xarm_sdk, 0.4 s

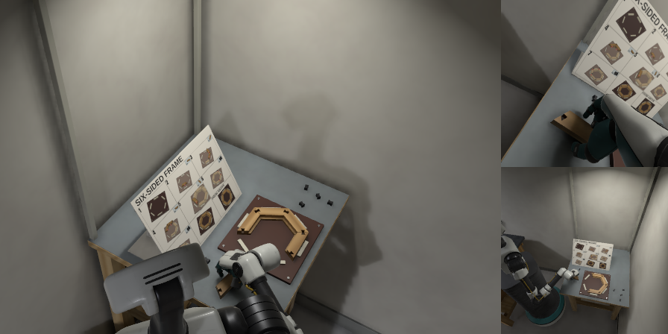R 397 -280 25, 0 0 -100, 86 51 0, 32, tips 15 14 124, 15 79 125, 6 43 74, -10 40 66, -22 39 60. Base. Camera -417 68 1390, 65 -30 -70, -36 -93 7
arm.set_servo_cartesian([396.8, -279.9, 24.6, 180.0, -0.1, 120.8])
arm.set_gripper_position(283)
arm.move_thumb(15.0, 14.3, 124.4)
arm.move_index(15.1, 79.2, 125.4)
arm.move_middle(6.3, 43.4, 74.1)
arm.move_ring(-9.8, 40.5, 66.1)
arm.move_little(-21.8, 39.5, 59.6)
base.move(0.0, 0.0, 0.0)

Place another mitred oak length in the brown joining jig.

arm.set_servo_cartesian([396.8, -279.8, 24.7, 180.0, -0.1, 120.8])
arm.set_gripper_position(182)
arm.move_thumb(15.1, 22.1, 124.4)
arm.move_index(15.1, 70.3, 125.4)
arm.move_middle(6.3, 43.4, 74.2)
arm.move_ring(-9.8, 40.5, 66.2)
arm.move_little(-21.4, 39.6, 58.9)
base.move(0.1, -0.1, 0.0)
